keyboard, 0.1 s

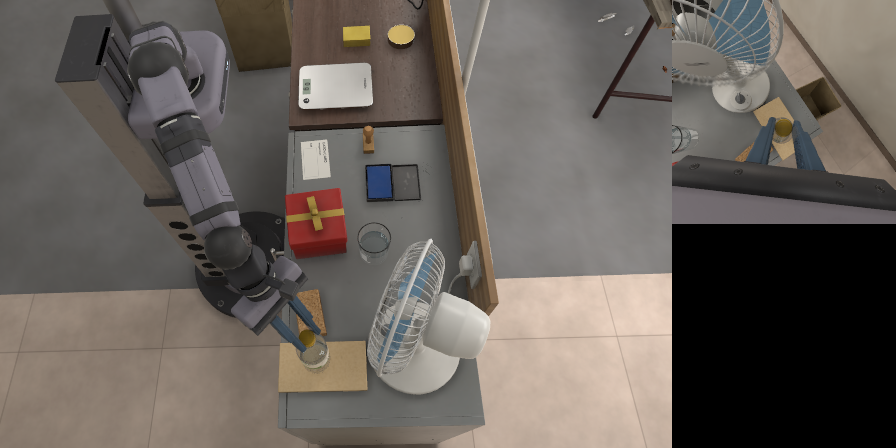R -110 929 227, 35 89 -30, -63 -1 -77, 30. Camera 1162, -5 89 44, 100 6 0

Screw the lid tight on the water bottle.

> f2 e3 x10
